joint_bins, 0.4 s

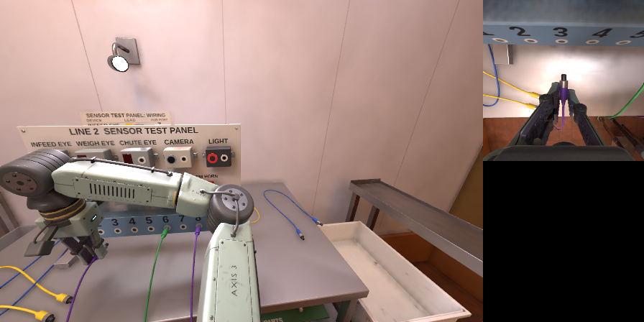R joints 28 108 -69 101 103 -107 93, 674 192 995, 16 -4 -99, -29 -96 0, 13. Torso joints 582. Base. Head -22 19. Camera 242 -35 1354, 87 -36 -33, -38 -92 0

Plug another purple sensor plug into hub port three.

127 128 126 127 128 127 127 1 128 128 128 128 128 128
